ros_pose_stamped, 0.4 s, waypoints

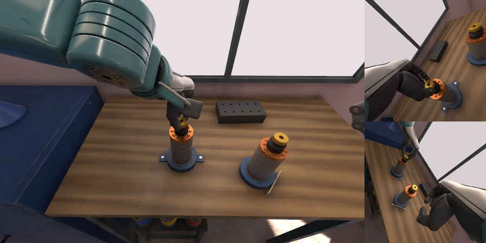R 333 -284 1076, 0 0 -100, 87 50 0, 5, tips 18 33 106, 18 62 107, 6 44 74. L 437 12 1014, 0 1 -100, -91 42 0, 15, tips 20 -31 124, 22 -66 126, 4 -57 124. Base. Head 1 46. Camera 189 1 1267, 69 1 -72, 2 -100 0
right_pose: {position: {x: 0.3329, y: -0.2844, z: 1.0756}, orientation: {x: -0.500, y: -0.866, z: -0.002, w: 0.000}}
right_gripper: {position: 0.0048}
right_thumb: {thumb_x: 0.0181, thumb_y: 0.0328, thumb_z: 0.1061}
right_index: {index_x: 0.0184, index_y: 0.0616, index_z: 0.1075}
right_middle: {middle_x: 0.0059, middle_y: 0.0435, middle_z: 0.0739}
left_pose: {position: {x: 0.4369, y: 0.0122, z: 1.0140}, orientation: {x: -0.540, y: 0.842, z: 0.002, w: 0.003}}
left_gripper: {position: 0.0154}
left_thumb: {thumb_x: 0.0199, thumb_y: -0.0312, thumb_z: 0.1242}
left_index: {index_x: 0.0220, index_y: -0.0664, index_z: 0.1260}
left_middle: {middle_x: 0.0035, middle_y: -0.0569, middle_z: 0.1244}
base: {forward: 0.0000, left: 0.0000, turn_left: 0.000}
head: {pan: 0.017, tilt: 0.804}

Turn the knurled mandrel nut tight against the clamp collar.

right_pose: {position: {x: 0.3328, y: -0.2843, z: 1.0754}, orientation: {x: -0.500, y: -0.866, z: -0.002, w: 0.000}}
right_gripper: {position: 0.0049}
right_thumb: {thumb_x: 0.0180, thumb_y: 0.0328, thumb_z: 0.1061}
right_index: {index_x: 0.0190, index_y: 0.0612, index_z: 0.1073}
right_middle: {middle_x: 0.0058, middle_y: 0.0438, middle_z: 0.0740}
left_pose: {position: {x: 0.4371, y: 0.0120, z: 1.0141}, orientation: {x: -0.538, y: 0.843, z: 0.003, w: 0.003}}
left_gripper: {position: 0.0187}
left_thumb: {thumb_x: 0.0199, thumb_y: -0.0298, thumb_z: 0.1244}
left_index: {index_x: 0.0224, index_y: -0.0677, index_z: 0.1262}
left_middle: {middle_x: 0.0034, middle_y: -0.0591, middle_z: 0.1247}
base: {forward: 0.0001, left: 0.0001, turn_left: 0.000}
